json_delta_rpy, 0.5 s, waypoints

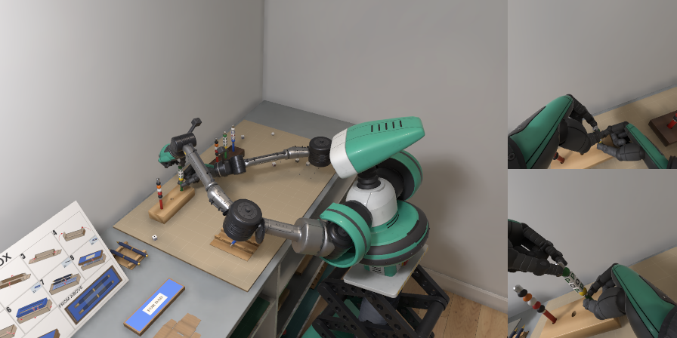R 720 260 75, 18 91 -37, 98 -18 1, 0, tips 17 37 125, 17 56 125, 6 45 63, -10 43 56, -22 42 51. L 719 266 171, 7 -40 -91, -98 -19 1, 1, tips 16 -35 124, 16 -57 125, 6 -45 63, -10 -43 56, -22 -42 51. Base. Camera -311 1120 1092, 51 -63 -58, -78 -63 1

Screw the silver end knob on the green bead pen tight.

{"right": {"position": {"x": -0.1, "y": 0.4, "z": -0.4}, "rotation": {"roll": 0.0, "pitch": 0.1, "yaw": 0.1}, "thumb": {"thumb_x": 1.1, "thumb_y": 18.3, "thumb_z": -7.4}, "index": {"index_x": 2.0, "index_y": -16.0, "index_z": -6.4}, "middle": {"middle_x": 0.0, "middle_y": 0.0, "middle_z": -0.1}, "ring": {"ring_x": -0.1, "ring_y": 0.3, "ring_z": 0.0}, "little": {"little_x": 0.5, "little_y": -0.5, "little_z": 0.2}}, "left": {"position": {"x": -0.4, "y": -0.6, "z": -0.3}, "rotation": {"roll": 0.4, "pitch": 0.3, "yaw": 19.2}, "grip": 0.03, "thumb": {"thumb_x": -0.1, "thumb_y": 2.2, "thumb_z": 0.0}, "index": {"index_x": -0.3, "index_y": -2.2, "index_z": 0.0}, "middle": {"middle_x": -0.1, "middle_y": 0.6, "middle_z": 0.1}, "ring": {"ring_x": -0.3, "ring_y": 0.4, "ring_z": 0.0}, "little": {"little_x": 0.4, "little_y": -0.1, "little_z": 0.2}}}
